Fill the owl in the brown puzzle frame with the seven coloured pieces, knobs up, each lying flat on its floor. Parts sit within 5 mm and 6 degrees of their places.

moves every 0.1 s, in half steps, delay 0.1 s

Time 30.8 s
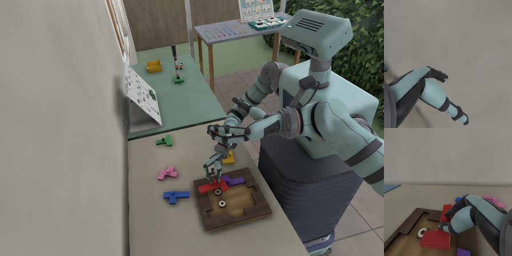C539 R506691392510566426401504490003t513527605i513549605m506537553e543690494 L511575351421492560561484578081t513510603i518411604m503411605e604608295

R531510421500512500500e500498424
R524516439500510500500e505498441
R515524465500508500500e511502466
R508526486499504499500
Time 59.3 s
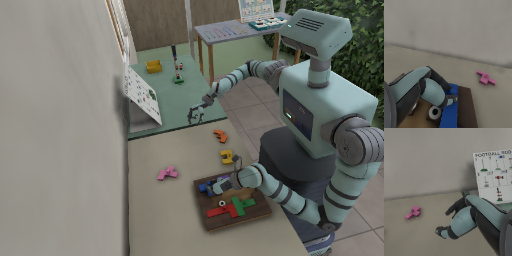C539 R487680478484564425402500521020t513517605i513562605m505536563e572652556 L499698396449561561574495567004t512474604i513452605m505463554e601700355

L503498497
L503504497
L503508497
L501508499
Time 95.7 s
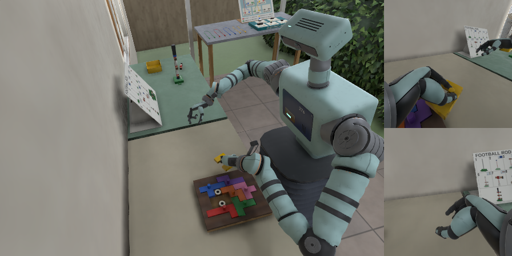C539 R487680478484564425402500521020t513517605i513562605m505536563e572652556 L521689423502566575600500497002t513470604i513448606m506463556e572671321

L488498435499440501500m500500498e551552522
L488498438499440501500t501491497e545552534
L486500438499440501500e541552544
L486498438499440501500e536550552
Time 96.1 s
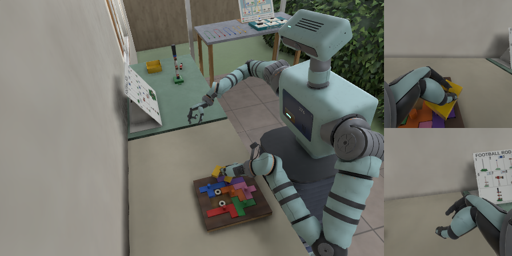C539 R487680478484564425402500521020t513517605i513562605m505536563e572652556 L516689406465566566588500547002t513470605i513449605m506463554e584682324

L487498439500442500500e539558569
L487504445500446500500e540558582
L488510452497450500500e537548585
L491516463497456500500e530536578
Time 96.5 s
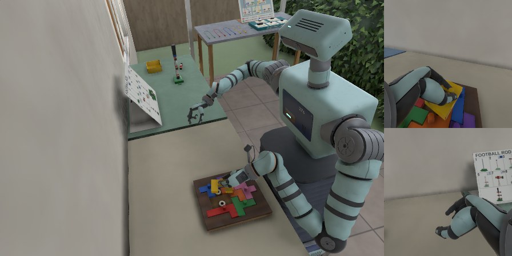C539 R487680478484564425402500521020t513517605i513562605m505536563e572652556 L513689394443566549565500576002t513470605i513449605m506463553e593693337

L496524476500466500500e522522558
L499530487500478500500e520514537
L500528494499490501500t501493498i501507498e520510525
L501518499499496501500t501496499i501504499
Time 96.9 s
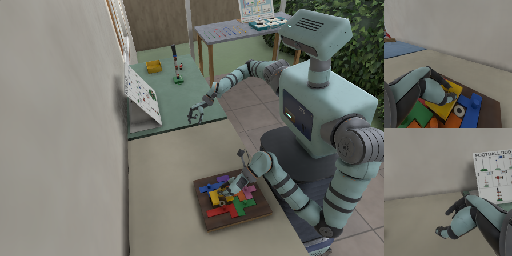C539 R487680478484564425402500521020t513517605i513562605m505536563e572652556 L510694386431567529539500592002t513470604i513449605m506463553e599699350

L501504499m500500502
hold
Lt500496499m500500503
hold
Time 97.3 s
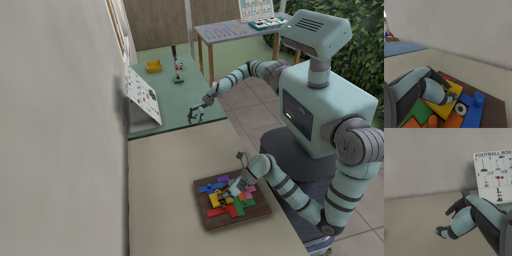C539 R487680478484564425402500521020t513517605i513562605m505536563e572652556 L510697385430567527537501593002t513470605i513448605m506463555e601700351

L503500500497504497500
L501502499497506494500
L501504499
L501506499
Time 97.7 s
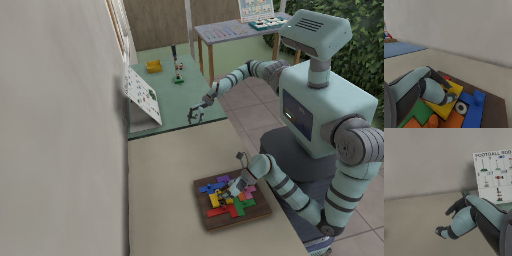C539 R487680478484564425402500521020t513517605i513562605m505536563e572652556 L510698385433568528539501592003t513471605i513448605m506463557e600700351

L503508500
L503510500
L501510499
L501508499
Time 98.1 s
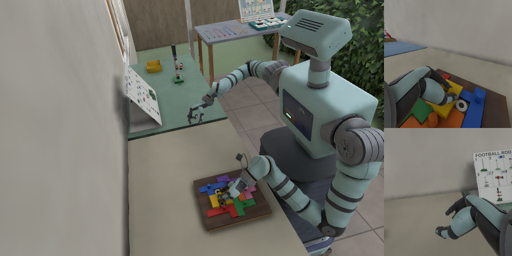C539 R487680478484564425402500521020t513517605i513562605m505536563e572652556 L510700385433569528539501592003t513471605i513448605m506463557e601700350

L501504499
hold
hold
Lt500498499i500502499
Lt499500500i500501500
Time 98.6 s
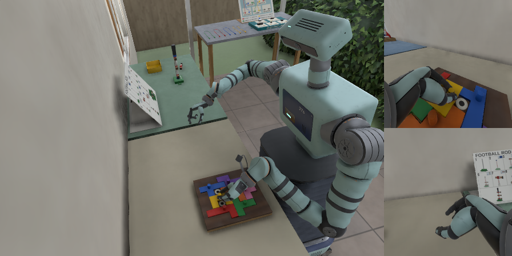C539 R487680478484564425402500521020t513517605i513562605m505536563e572652556 L510701385433569528539501592003t513471605i513448605m506463557e601699350

L504498499t500501500i500499500
L504494499t500502500i500498500
L503472497t500502500i500497500
L503448494500502500500t500503500i500497500e485500510
L504430479501504501500t500509500i500492500m500500502e482496499
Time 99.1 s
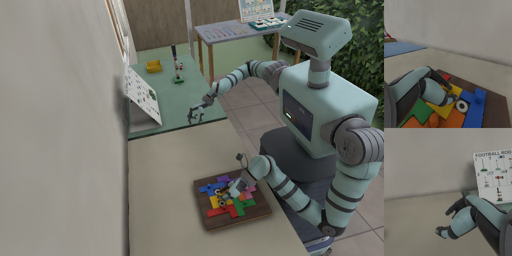C539 R487680478484564425402500521020t513517605i513562605m505536563e572652556 L510699385433569528539501592006t513473605i513446605m506463557e601700351

L504422456500506503500t500514500i499488500e486494486
L505438429500506503500t500517500i499485500m499501504e500488460
L507460408501506501500i499490500m499501504e518478431
L509476400501508501500i500495500e535468411
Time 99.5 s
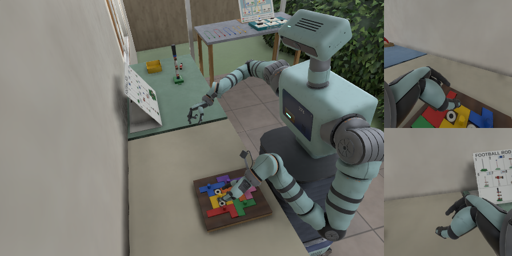C539 R487680478484564425402500521020t513517605i513562605m505536563e572652556 L511684373434568532544501590027t512487605i512432606m505463560e599698347

L509484397500508503500m500500502e546458405
L509486397500506503500e552450408
L509486397501506501500e556442415
L509486397501508501500e559438423
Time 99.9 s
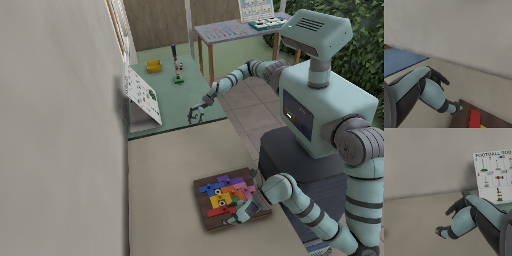C539 R487680478484564425402500521020t513517605i513562605m505536563e572652556 L512681350435567536549501587033t512492605i513430606m505464562e609689326

L509486397501508501500e559434435
L509486400503506503500e555436447
L509486402501506504500
L508488412500506503500
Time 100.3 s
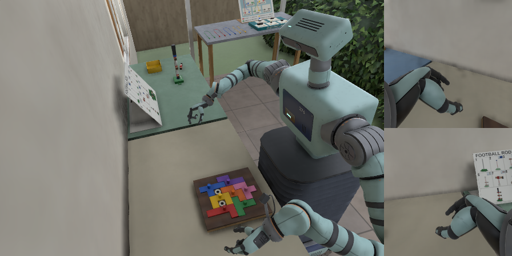C539 R487680478484564425402500521020t513517605i513562605m505536563e572652556 L514678331437566541554500584033t512492605i513430606m505464562e622674311

L507488428501504501500
L505490443501502501500
L504492459499502501500
L504494479
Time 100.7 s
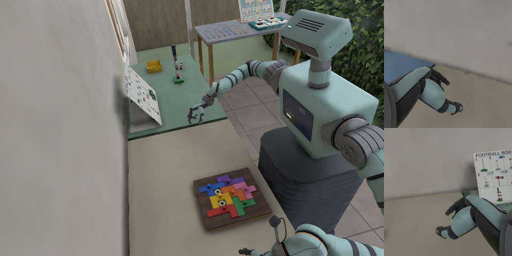C539 R487680478484564425402500521020t513517605i513562605m505536563e572652556 L515676313438564544558500582033t512492605i513430606m505464562e628664305

L503498494
hold
hold
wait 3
L501498504
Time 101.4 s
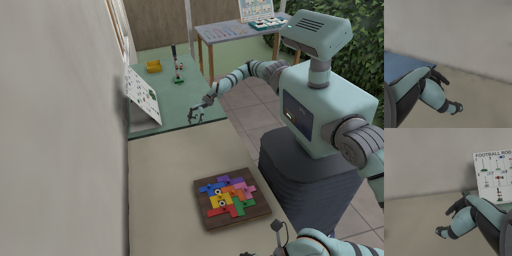C539 R487680478484564425402500521020t513517605i513562605m505536563e572652556 L515676311438565544558500582033t512492605i513430606m505464562e629663305

hold
hold
hold
hold
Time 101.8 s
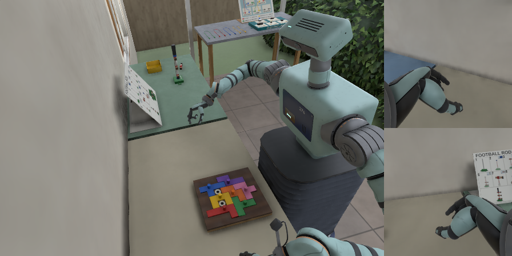C539 R487680478484564425402500521020t513517605i513562605m505536563e572652556 L515676312438565544558500582033t512492605i513430606m505464562e629663305

hold
hold
hold
hold
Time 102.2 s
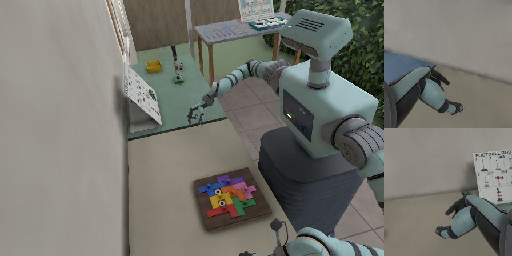C539 R487680478484564425402500521020t513517605i513562605m505536563e572652556 L515676312438565544558500582033t512492605i513430606m505464562e629663305

hold
hold
hold
hold
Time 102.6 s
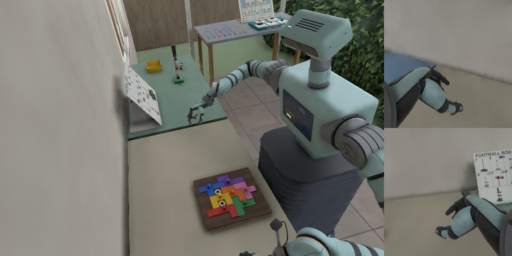C539 R487680478484564425402500521020t513517605i513562605m505536563e572652556 L515676312438565544558500582033t512492605i513430606m505464562e629663305

done
